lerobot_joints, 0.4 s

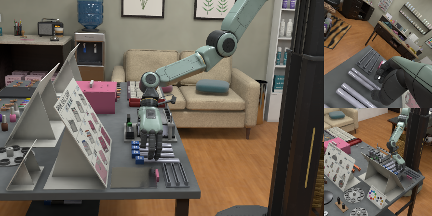R joints -21 29 43 39 -62 -88, 575 314 39, 5 0 -100, -3 100 0, 30, tips 19 31 148, 31 80 150, 8 81 149, -13 48 80. Torso joints 793. Base. Camera 677 1608 577, -10 -96 -27, -100 9 4
{"j1.pos": -20.7, "j2.pos": 29.0, "j3.pos": 43.0, "j4.pos": 39.1, "j5.pos": -62.0, "j6.pos": -87.9, "grip.pos": 26, "thumb_x.pos": 19.0, "thumb_y.pos": 31.5, "thumb_z.pos": 148.2, "index_x.pos": 31.2, "index_y.pos": 80.4, "index_z.pos": 149.5, "middle_x.pos": 7.7, "middle_y.pos": 80.7, "middle_z.pos": 149.4, "ring_x.pos": -13.4, "ring_y.pos": 48.5, "ring_z.pos": 79.5, "t1.pos": 793.2, "forward.pos": 0.0, "left.pos": 0.0, "turn_left.pos": 0.0}

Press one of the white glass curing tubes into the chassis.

{"j1.pos": -20.7, "j2.pos": 30.7, "j3.pos": 36.3, "j4.pos": 40.9, "j5.pos": -57.6, "j6.pos": -91.4, "grip.pos": 26, "thumb_x.pos": 19.2, "thumb_y.pos": 31.4, "thumb_z.pos": 148.2, "index_x.pos": 31.2, "index_y.pos": 80.5, "index_z.pos": 149.5, "middle_x.pos": 7.7, "middle_y.pos": 80.8, "middle_z.pos": 149.4, "ring_x.pos": -13.5, "ring_y.pos": 48.5, "ring_z.pos": 78.9, "t1.pos": 793.2, "forward.pos": 0.0, "left.pos": 0.0, "turn_left.pos": 0.0}
